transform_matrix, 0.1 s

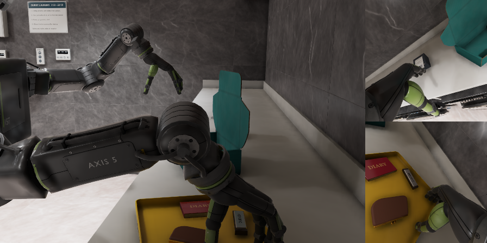R 598 -482 18, -2 -1 -100, 93 37 -2, 71, tips 15 4 124, 21 90 125, 4 90 125, -12 90 122, -27 92 108. L 503 299 177, 0 0 -100, -100 0 0, 96, tips 15 12 123, 21 -106 124, 4 -106 125, -13 -107 122, -28 -104 102. Base. Camera 472 -983 319, 8 98 -19, 100 -8 1
right matrix: -0.365 0.931 -0.020 0.598 0.931 0.365 -0.005 -0.482 0.003 -0.020 -1.000 0.018; gripper: 0.071; thumb: 0.015 0.004 0.124; index: 0.021 0.090 0.125; middle: 0.004 0.090 0.125; ring: -0.012 0.090 0.122; little: -0.027 0.092 0.108
left matrix: 0.001 -1.000 -0.001 0.503 -1.000 -0.001 -0.001 0.299 0.001 0.001 -1.000 0.177; gripper: 0.096; thumb: 0.015 0.012 0.123; index: 0.021 -0.106 0.124; middle: 0.004 -0.106 0.125; ring: -0.013 -0.107 0.122; little: -0.028 -0.104 0.102
base: 0.000 0.000 0.000

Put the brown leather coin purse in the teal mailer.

right matrix: -0.365 0.931 -0.021 0.598 0.931 0.365 -0.005 -0.482 0.003 -0.022 -1.000 0.024; gripper: 0.072; thumb: 0.014 0.003 0.124; middle: 0.003 0.091 0.126; ring: -0.014 0.090 0.122
left matrix: 0.001 -1.000 -0.002 0.504 -1.000 -0.001 -0.001 0.299 0.001 0.002 -1.000 0.177
